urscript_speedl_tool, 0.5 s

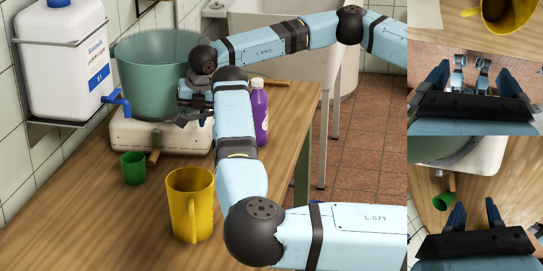R -67 804 1557, -22 97 10, 97 21 11, 41. L 26 723 1203, 0 100 0, 29 0 96, 94. Camera 953, -2 48 88, 100 5 0

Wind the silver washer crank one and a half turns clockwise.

speedl(in_tool([-0.020, -0.136, 0.137, 0.09, 0.03, 0.47]), a=5) # right
rq_move(143) # right
speedl(in_tool([0.000, 0.000, 0.000, 0.00, 0.00, 0.00]), a=5) # left
rq_move(0) # left
